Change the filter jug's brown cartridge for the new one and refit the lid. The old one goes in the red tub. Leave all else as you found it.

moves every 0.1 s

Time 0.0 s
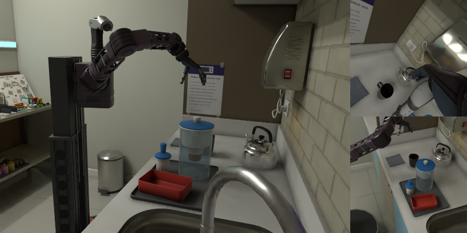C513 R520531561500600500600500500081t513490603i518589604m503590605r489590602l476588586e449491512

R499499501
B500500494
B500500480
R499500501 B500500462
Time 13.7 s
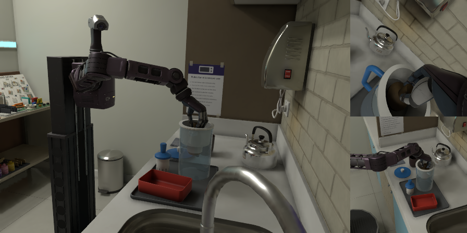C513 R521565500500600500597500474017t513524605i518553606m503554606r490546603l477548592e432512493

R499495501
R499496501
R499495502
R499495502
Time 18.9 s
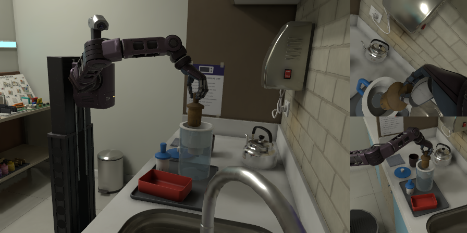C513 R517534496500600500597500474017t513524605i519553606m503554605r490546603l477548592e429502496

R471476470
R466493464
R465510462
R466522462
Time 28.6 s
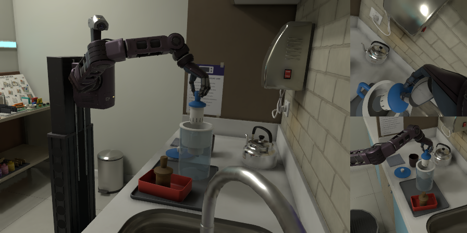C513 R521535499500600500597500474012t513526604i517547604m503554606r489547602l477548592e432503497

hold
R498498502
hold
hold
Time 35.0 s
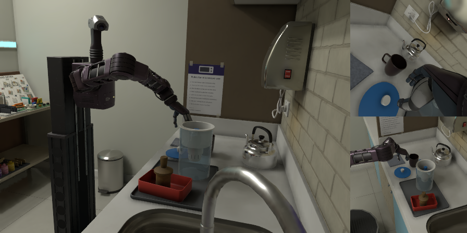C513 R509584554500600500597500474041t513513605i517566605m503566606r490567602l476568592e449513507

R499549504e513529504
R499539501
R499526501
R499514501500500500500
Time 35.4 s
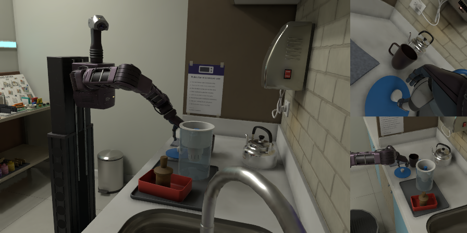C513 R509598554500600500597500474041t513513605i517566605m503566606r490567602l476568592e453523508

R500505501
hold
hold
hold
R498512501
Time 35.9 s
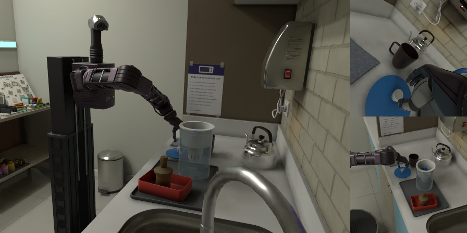C513 R509599554500600500597500474041t513513605i517566605m503566606r490567602l476568592e454524509

R497524502t500506500i500495500m500494500r500495500l500497499
R498528502
R499522501i500495500m500494500r500495500l500496500
R499513501t500505500i500495500m500494500r500495500l500494500
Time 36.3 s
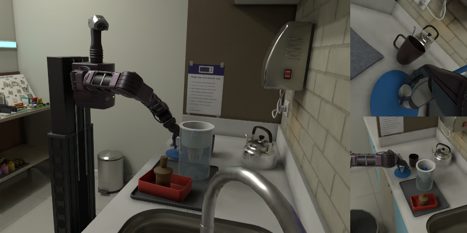C513 R509609554500600500597500474030t513518605i517562605m503560606r490562602l476565591e455531509

Rt500505500i500495500m500494500r500495500l500494500
Ri500495500m500494500r500495500l501495500
Rt500505500i500495500m500494500r500495500l500495500
Rt500500499i500495500m500498499r500495500l500495500
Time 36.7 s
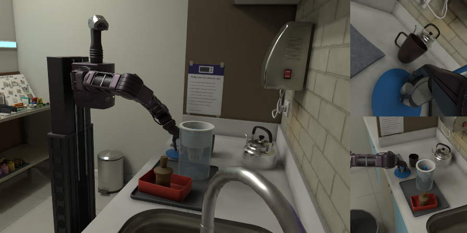C513 R508610554500600500597500474021t513522605i517556606m503554606r490556602l477558592e455532509

Rt500501500i500498500m501497499r500494500l500494500
Rt500507498i500498499r500494500l500494500
Rt501513497i500497499m500496499
R500497501t501515496i500495498
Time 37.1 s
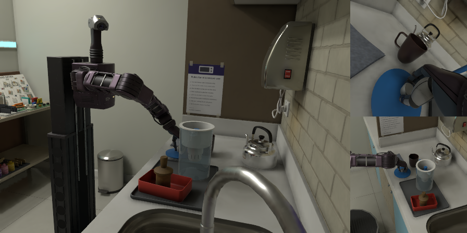C513 R508610554500600500597500474020t513522604i517555605m503554606r490549602l476551592e455532509

R500487501i500494498m500495498
R499474501i500493498m501494498r500499500l500499500
R499459501
R499449502e491464497
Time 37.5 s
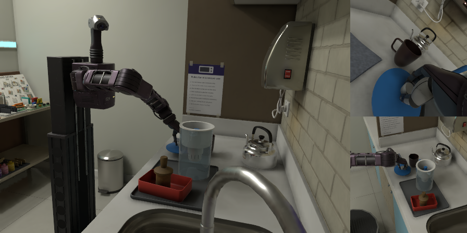C513 R509601554500600500597500474018t513524604i518555605m503554606r490548602l476549592e454526508

R499444502e489461498
R499442501e487461499
R500444497
R502444493
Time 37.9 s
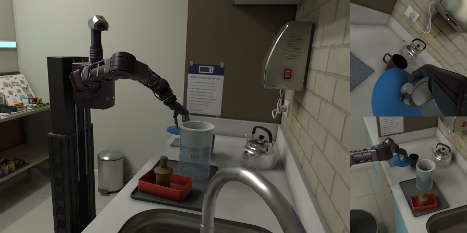C513 R509578553500600500597500474018t513524604i518555605m504554606r490547602l476549592e449510507

R504449483
R506453473
R508461462
R509469456
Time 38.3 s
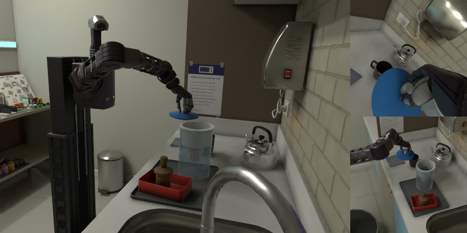C513 R511559543500600500597500474018t513524604i518555605m504554606r490547602l476549592e440503503

R510477452
R511482449
R511487448e487504490
R511492447
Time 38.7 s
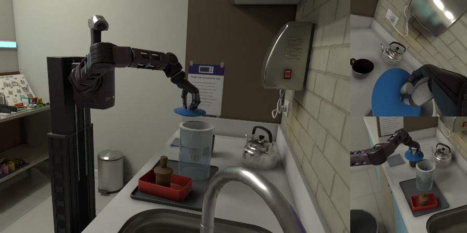C513 R516552522500600500597500474018t513524604i518555605m504554606r490547602l476549592e433505497

R511495448
R511498450
R509500459
R505500472
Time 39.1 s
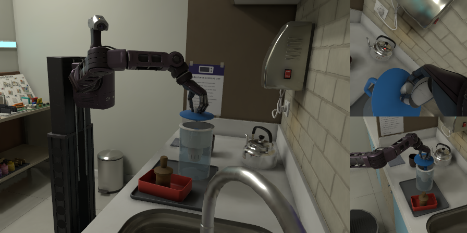C513 R521551502500600500597500474018t513524604i518555605m504554606r490547602l476549592e432509495

R502499486
R501499495
Rt502511497
hold
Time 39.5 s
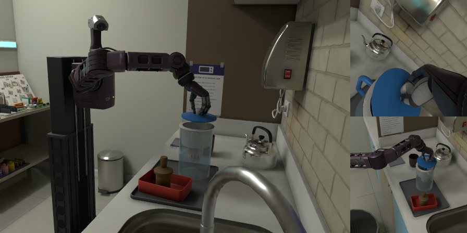C513 R522551498500600500597500474018t513523604i518555605m504554606r490547602l476549592e433510495

hold
R497507504
R495515505
R495517504
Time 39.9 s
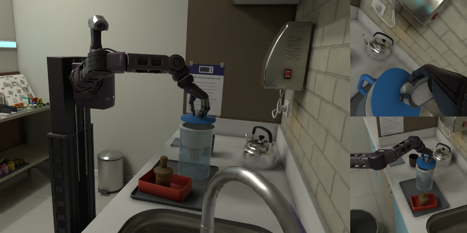C513 R521554499500600500597500474018t514523604i518555605m504553606r490547602l476549592e432511494

R498513503
R499510502
R499509502
R499506501t500512497m500494497
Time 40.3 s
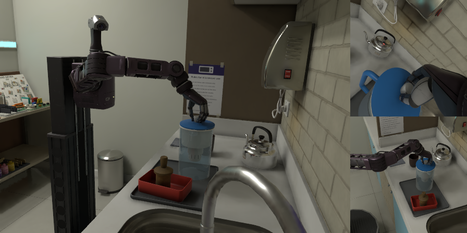C513 R521559499500600500597500474018t514523604i518555605m504553606r490547602l476549592e432513493

R499505501
hold
R500503501
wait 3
R500500501500500500500
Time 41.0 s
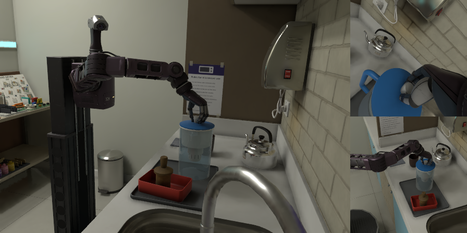C513 R521560499500600500597500474018t514523604i518554605m503553605r490547602l476549592e432513493

hold
hold
R500500501
R500499501
Rt499512497m500496499
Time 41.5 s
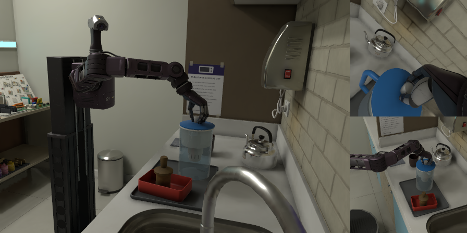C513 R521560499500600500597500474018t514523604i518554605m503553605r490547602l476549592e432513493

hold
hold
hold
hold
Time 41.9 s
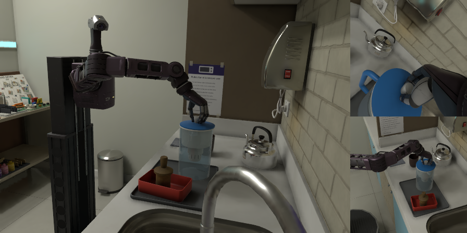C513 R521560499500600500597500474018t513523604i518554605m503553606r490547602l476549592e432513493

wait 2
Rt500510498i500495499
Rt500504499i500498499m500498499
Rt500499500i500501500m500501500r500501500l500501500
Rt500497500i500503500m500503500r500503500l500503500
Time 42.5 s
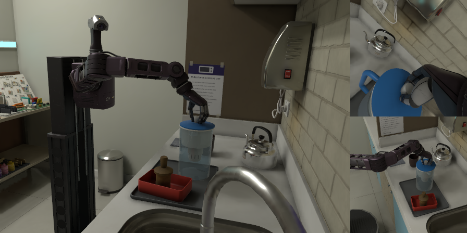C513 R521560499500600500597500474020t513522605i518555605m503554606r490548602l476549592e432513493

Rt500495500i500505500m500505500r500506500l500506500
Rt500492500i500509500m500510500r500516500l500513500
Rt500494500i500506500
Rt500497500m501505500r500509500l500510500
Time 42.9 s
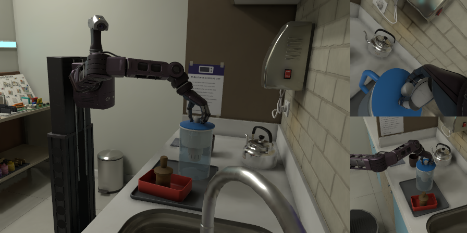C513 R521560499500600500597500474035t512515605i518563605m503563606r490561602l476561592e432513493

Rr500503500l501505500
hold
R499498501t500497500i500504500m500503500r500504500l501504500
R499492501t500485500i500516500m500515500r500514500l500511499
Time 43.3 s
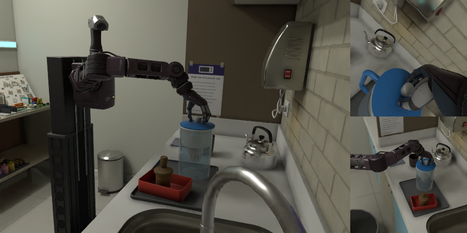C513 R521559499500600500597500474040t512513605i518566605m504566606r490566602l477568592e432513493

R498483501t500475499i500525499m500522501r500521501l500519495
R496471503m500521500r500519500
R492461504m500512499l500509496
R483457507r500506499l500504498
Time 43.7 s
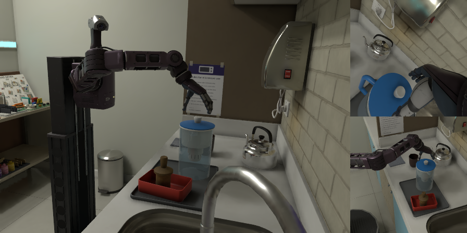C513 R519547499501600500597499474081t512490603i518589604m503589606r490587603l477585587e430509494

R474459509
R473469509
R477479507l500501499
R486489505
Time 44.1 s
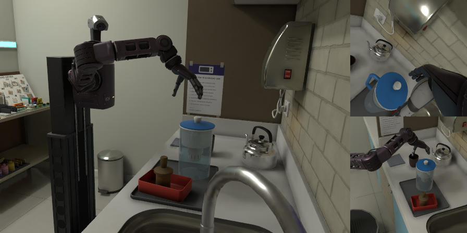C513 R509536502501600500597499474081t512489603i518589604m503589605r490590602l477587586e423505492

Rl500501500
R499499502l500499501
hold
Rl500501500
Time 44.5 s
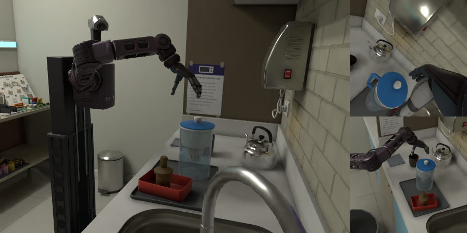C513 R509536502500600500597500474081t512489603i518589604m503589605r490590602l477586587e422505491

hold
hold
hold
hold
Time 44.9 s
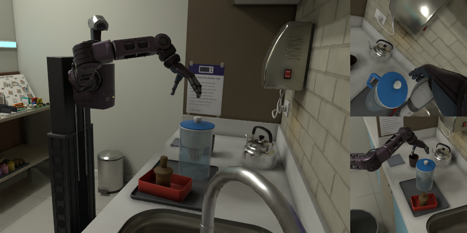C513 R509536502500600500597500474081t512489603i518589604m503589605r490590602l477587586e422505491

hold
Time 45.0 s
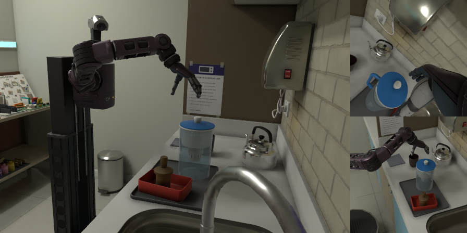C513 R509536502500600500597500474081t512489603i518589604m503589605r490590602l477587586e422505491

hold
hold
hold
hold
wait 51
done
